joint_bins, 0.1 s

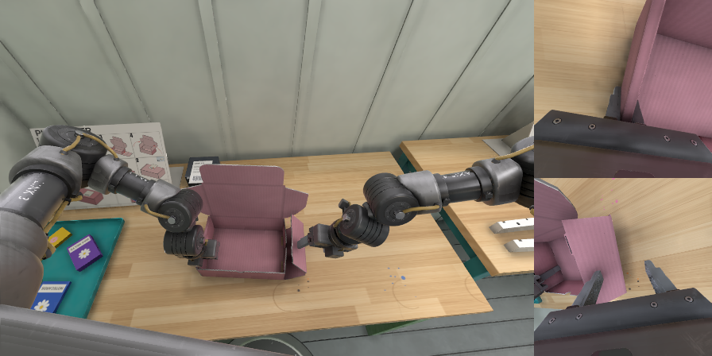R joints 84 26 -117 122 -44 -27 -12, 409 -86 101, 13 35 -93, 13 -93 -34, 74. L joints 75 32 -124 122 -59 -44 0, 372 240 17, 21 2 -98, 10 -100 0, 9. Torso joints 821. Base. Head 8 49. Camera 127 10 714, 64 9 -76, 14 -99 0

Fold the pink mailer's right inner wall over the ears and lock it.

127 121 130 126 127 125 134 214 128 128 128 128 128 128 128 0 128 128 128 128 128 128
